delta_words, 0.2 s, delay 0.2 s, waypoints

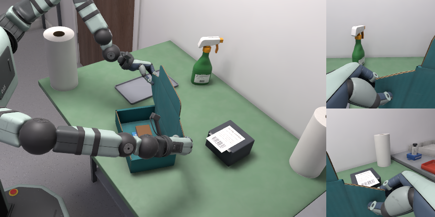R 151 838 799, 16 59 79, 98 0 -19, 5, tips 13 26 105, 18 44 105, 3 44 106, -11 49 103. L 47 843 1109, 58 59 -57, -70 -1 -72, 4, tips 13 -29 105, 17 -44 106, 3 -46 107, -11 -54 102. Base. Camera 1017, 7 66 75, 100 -10 0

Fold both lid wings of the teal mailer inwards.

R left 2 near 2 cw 1 close 5t502518494i499494497m500499498r500498499 L left 2 ccw 1 close 4t501491497i500507497m500506497r500501500 B500501500
